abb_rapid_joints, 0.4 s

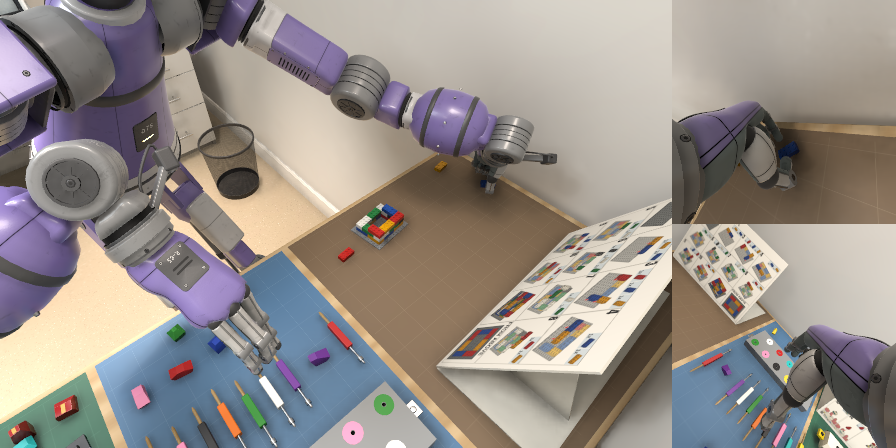R joints 69 62 -34 143 -129 97 -119, 419 -206 225, 0 0 -100, 100 0 0, 96, tips 15 -12 123, 21 106 124, 4 106 125, -13 107 122. L joints 79 20 -19 38 -8 -97 105, 575 430 10, 0 0 -100, 37 -93 0, 16, tips 17 -25 107, 17 -69 108, 6 -44 74, -10 -41 66. Torso joints 404. Base. Camera 658 -331 655, -37 55 -75, 85 52 -4
T_ROB_R: MoveAbsJ [69.2,62.1,-33.9,143.4,-129.2,96.6,-119.5], vmax, fine, tool0;
T_ROB_R: g_MoveTo 96.0;
T_ROB_R: Set_thumb [14.9,-12.0,123.1];
T_ROB_R: Set_index [21.1,105.6,124.2];
T_ROB_R: Set_middle [3.9,106.3,125.3];
T_ROB_R: Set_ring [-12.6,106.7,121.6];
T_ROB_L: MoveAbsJ [78.7,20.1,-18.7,38.4,-8.2,-97.4,105.4], vmax, fine, tool0;
T_ROB_L: g_MoveTo 16.4;
T_ROB_L: Set_thumb [16.8,-25.0,106.6];
T_ROB_L: Set_index [17.0,-69.0,107.8];
T_ROB_L: Set_middle [6.5,-43.7,74.1];
T_ROB_L: Set_ring [-9.9,-40.7,66.5];
Set_torso [404.5];
Set_base [0.0,0.0,0.0];

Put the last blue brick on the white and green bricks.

T_ROB_R: MoveAbsJ [69.2,62.1,-33.9,143.3,-129.2,96.5,-119.5], vmax, fine, tool0;
T_ROB_L: MoveAbsJ [79.5,19.5,-18.9,35.3,-8.6,-95.3,106.3], vmax, fine, tool0;
T_ROB_L: g_MoveTo 12.5;
T_ROB_L: Set_thumb [17.8,-29.0,106.6];
T_ROB_L: Set_index [18.0,-64.0,107.8];
T_ROB_L: Set_middle [5.7,-43.8,74.8];
T_ROB_L: Set_ring [-9.9,-40.7,66.6];
Set_base [0.1,0.0,0.0];
